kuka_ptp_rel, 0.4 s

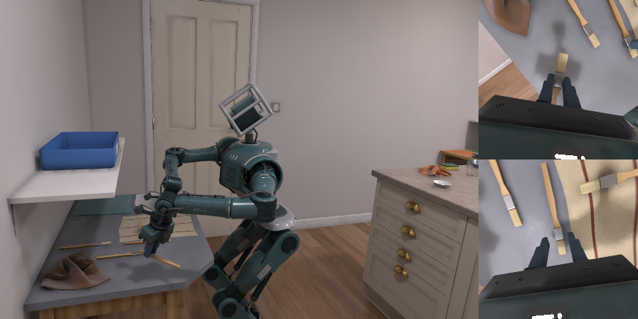R joints 91 -10 -98 75 78 -82 91, 452 137 804, 26 -1 -97, -8 -100 -1, 37. L joints 88 71 -87 93 100 -71 -30, 506 361 846, 24 -29 -93, -77 -64 0, 19. Torso joints 265. Base. Camera 565 1397 1426, -32 -92 -24, -95 32 4

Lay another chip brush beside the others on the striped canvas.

R: PTP_REL {A1 -0.96, A2 -0.34, A3 -0.62, A4 -0.78, A5 -0.71, A6 0.55, A7 0.42}
R: GRIP(33.8)
L: GRIP(13.9)
